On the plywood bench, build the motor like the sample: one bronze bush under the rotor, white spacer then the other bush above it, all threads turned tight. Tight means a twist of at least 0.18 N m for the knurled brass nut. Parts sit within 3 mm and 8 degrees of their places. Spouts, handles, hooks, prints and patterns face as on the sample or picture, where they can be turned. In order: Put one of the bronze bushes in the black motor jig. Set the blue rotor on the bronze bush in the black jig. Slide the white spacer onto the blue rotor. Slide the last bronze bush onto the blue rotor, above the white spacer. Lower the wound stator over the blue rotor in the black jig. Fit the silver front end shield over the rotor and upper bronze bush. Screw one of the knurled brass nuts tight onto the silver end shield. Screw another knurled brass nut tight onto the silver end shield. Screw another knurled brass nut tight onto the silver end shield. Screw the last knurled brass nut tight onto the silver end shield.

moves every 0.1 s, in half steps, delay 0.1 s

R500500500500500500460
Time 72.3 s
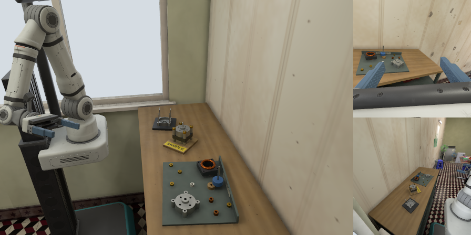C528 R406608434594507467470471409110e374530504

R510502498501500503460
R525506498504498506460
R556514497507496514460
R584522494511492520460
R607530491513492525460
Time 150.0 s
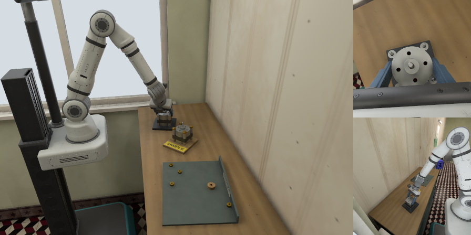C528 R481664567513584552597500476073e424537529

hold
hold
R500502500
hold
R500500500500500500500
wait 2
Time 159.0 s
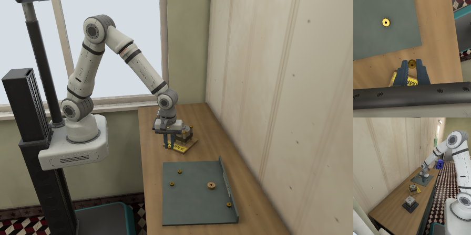C528 R489660484500600499400500508015e424538507

R483466600502462501500
R481472605502464501500
R478474611500466500500
R480480612500466500500
R482482613502466501500
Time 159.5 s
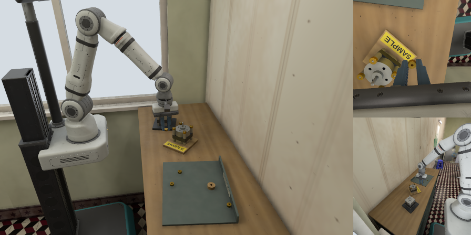C528 R485653506500600500402500478015e414533518

R481486610502464501500
R481486610502464501500
R481486610502462501500
R481486610502460501500
R481486610502460501500
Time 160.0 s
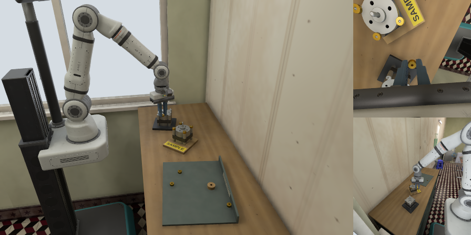C528 R480648536500600499415499447015e408532526

R480486612502462501500
R481490610502462501500
R482500602500460500500
R485512592500460500500
R490530570503462499500
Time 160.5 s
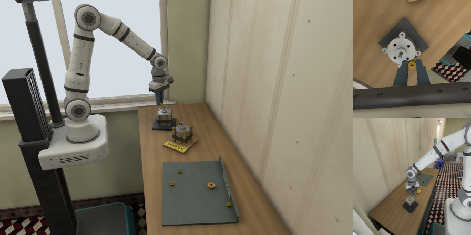C528 R475646563500600499439499421015e407532533

R493544545503466499500
R497544521502474501500
R499532508500484500500
hold
R501504498
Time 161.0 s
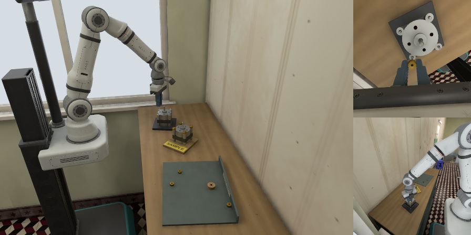C528 R474654574500600500461500408015e413534540

R501500498
hold
hold
R500502500
R503506499
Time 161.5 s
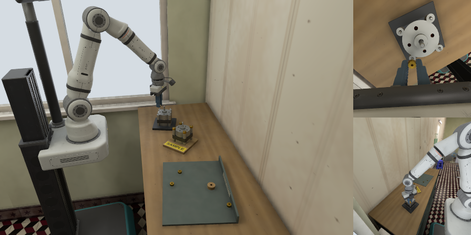C528 R474655573500600500461500408015e413535540

R503508497
R503508497500502500500
R501506498500516500500
R500506500500530500500
R500508500500540500500
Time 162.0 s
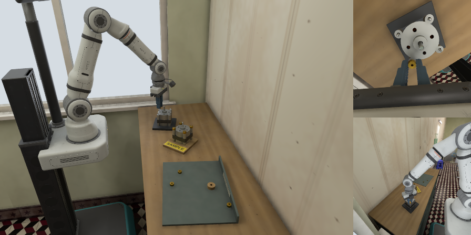C528 R474657573500600500455500411015e414535540

R500508500500542500500
R500508500500544500500
R500508500500540500500
R500506500500526500500
hold
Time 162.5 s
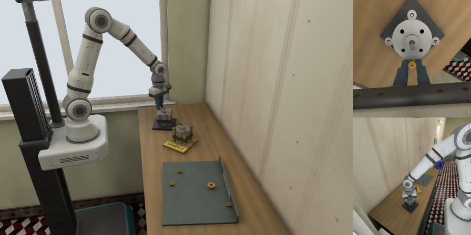C528 R474658573500600500427500431015e415536541

hold
hold
R500506500500544500500
R500506500502588501500
R500504500502612501500
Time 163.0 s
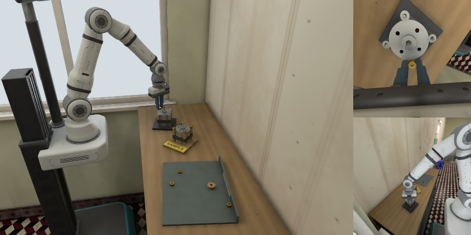C528 R474658573500600500415500448015e415536541

R500504500500614500500
R500504500499614502500
R500504500501614503500
R500502500502614501500
R502502501500614500500
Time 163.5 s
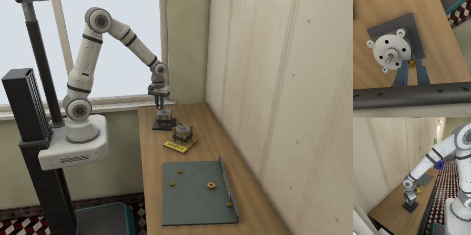C528 R474658573500600500405500532015e415536541

R502502501499614502500
R503502499502614501500
R503502499502616501500
R503502499502616501500
R503502499500614500500
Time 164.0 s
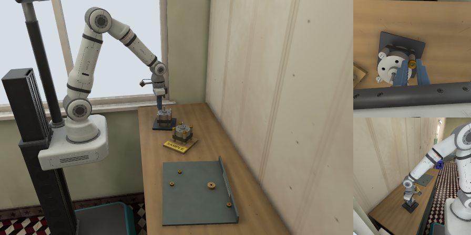C528 R474658573500600500484500599015e415536541

R503502499500614500500
R503502499500614500500
R503502499500614500500
R503502499502614501500
R501502498502614501500
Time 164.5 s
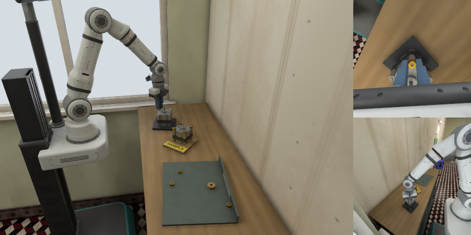C528 R474658573500600500573500568015e415536541

R501502498500614500500
R501502498499614502500
R501502498499614502500
R501502498499614502500
R501502498500614500500
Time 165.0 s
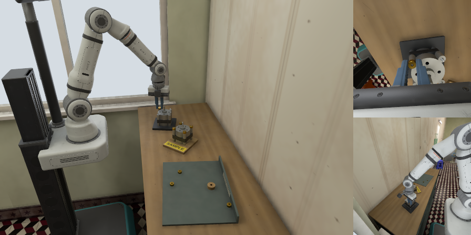C528 R474658573500600500597500477015e415536541

R501502498500604500510
R501502498500548500508
R501502498500482500500
R500500500500424500500
R500500500500394500500
